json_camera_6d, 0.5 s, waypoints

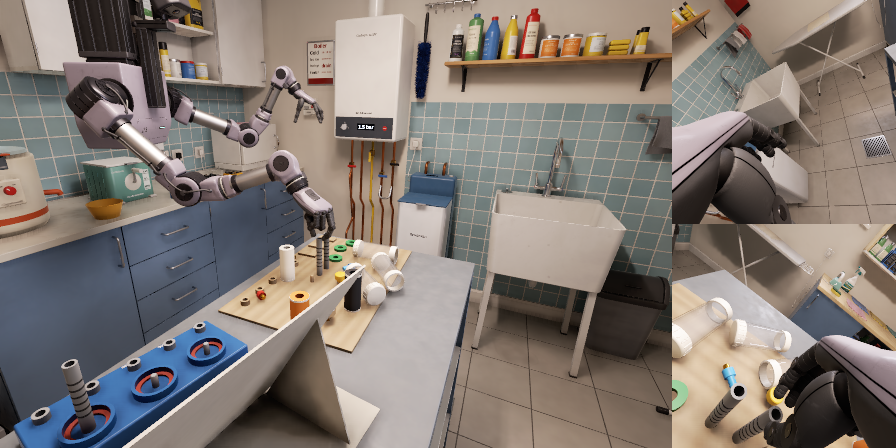R -48 29 996, -1 94 33, 90 16 -42, 24, tips 15 27 125, 22 67 125, 5 66 126, -11 40 66, -27 38 59. L -131 -484 1601, -1 94 33, -100 -1 -1, 96, tips 15 12 123, 26 -105 124, 5 -106 125, -16 -106 122, -40 -102 103. Base. Camera 496, 1 -94 -33
{"right": {"position": [-0.048, 0.029, 0.996], "rotation": [0.445, -0.296, 0.845, 0.896, 0.156, -0.417], "gripper": 0.024, "thumb": [0.015, 0.027, 0.125], "index": [0.022, 0.067, 0.125], "middle": [0.005, 0.066, 0.126], "ring": [-0.011, 0.040, 0.066], "little": [-0.027, 0.038, 0.059]}, "left": {"position": [-0.131, -0.484, 1.601], "rotation": [0.003, 0.330, -0.944, -1.000, -0.010, -0.007], "gripper": 0.096, "thumb": [0.015, 0.012, 0.123], "index": [0.026, -0.105, 0.124], "middle": [0.005, -0.106, 0.125], "ring": [-0.016, -0.106, 0.122], "little": [-0.040, -0.102, 0.103]}, "base": [0.000, 0.000, 0.000]}

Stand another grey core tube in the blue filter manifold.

{"right": {"position": [-0.048, 0.049, 1.003], "rotation": [0.442, -0.297, 0.847, 0.897, 0.153, -0.414], "gripper": 0.012, "thumb": [0.015, 0.033, 0.125], "index": [0.022, 0.062, 0.125], "middle": [0.005, 0.059, 0.126], "ring": [-0.011, 0.040, 0.066], "little": [-0.027, 0.038, 0.059]}, "left": {"position": [-0.131, -0.484, 1.601], "rotation": [0.003, 0.330, -0.944, -1.000, -0.010, -0.007], "gripper": 0.096, "thumb": [0.015, 0.012, 0.123], "index": [0.026, -0.105, 0.124], "middle": [0.005, -0.106, 0.125], "ring": [-0.016, -0.106, 0.122], "little": [-0.040, -0.102, 0.103]}, "base": [0.000, 0.000, 0.000]}
